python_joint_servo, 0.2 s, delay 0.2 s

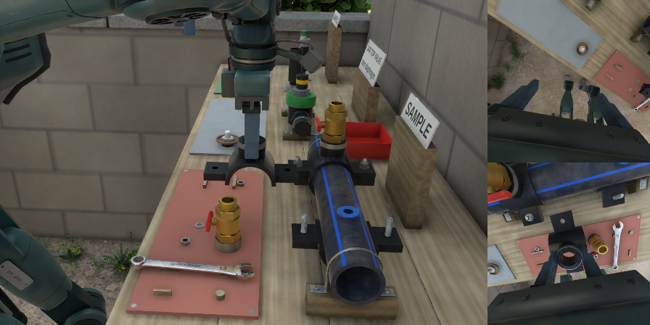R joints 109 38 -111 105 -78 77 -98, 448 -151 137, 1 1 -100, -34 -94 -1, 42. L joints 109 49 -87 108 -73 102 -119, 416 205 263, 0 0 -100, 0 -100 0, 110. Torso joints 411. Base. Camera 237 -776 413, 27 86 -42, 95 -30 1
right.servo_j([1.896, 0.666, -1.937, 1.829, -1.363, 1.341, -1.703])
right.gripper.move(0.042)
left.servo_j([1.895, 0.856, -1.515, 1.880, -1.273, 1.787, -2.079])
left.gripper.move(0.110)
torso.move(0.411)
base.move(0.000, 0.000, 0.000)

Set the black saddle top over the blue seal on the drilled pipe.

right.servo_j([1.921, 0.797, -1.960, 1.634, -1.344, 1.417, -2.015])
right.gripper.move(0.033)
left.servo_j([1.893, 0.856, -1.517, 1.882, -1.276, 1.785, -2.078])
torso.move(0.413)
